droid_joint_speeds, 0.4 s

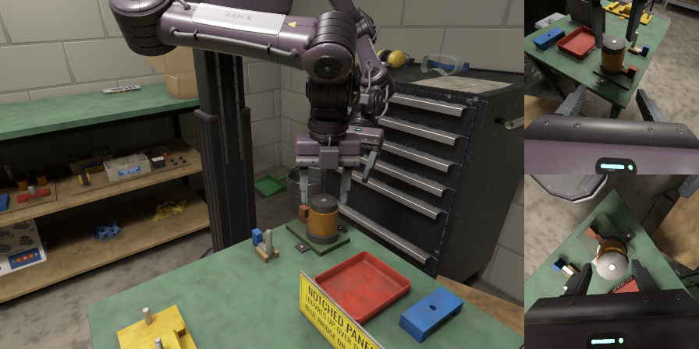R joints 52 22 -70 71 -81 -33 169, 485 -101 884, -1 0 -100, 63 78 0, 63. L joints 7 38 -46 93 -27 -2 -158, 429 21 875, 35 -76 -55, -91 -42 0, 80. Torso joints 874. Base. Camera 860 -488 1197, -75 49 -44, 57 82 -4

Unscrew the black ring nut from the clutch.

[-0.02, -0.01, -0.01, -0.03, 0.05, -0.01, -0.04, 0.43, 0.00, 0.00, 0.00, 0.00, 0.00, 0.00, 0.00, 0.27, 0.000, 0.000, 0.000, 0.000]
